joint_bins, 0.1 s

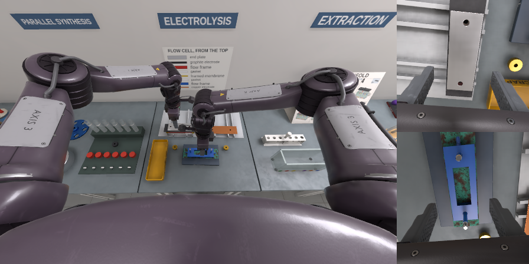R joints 89 16 -108 98 -72 -4 83, 416 -18 962, 0 0 -100, 100 -2 0, 70. L joints 95 16 -119 69 -65 14 55, 571 118 970, 0 0 -100, -100 1 0, 76. Torso joints 849. Base. Head 0 57. Camera 127 1 1546, 54 0 -84, 0 -100 0

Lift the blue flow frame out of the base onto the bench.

124 127 125 124 132 125 125 162 128 128 128 128 128 128 128 177 128 128 128 128 128 128
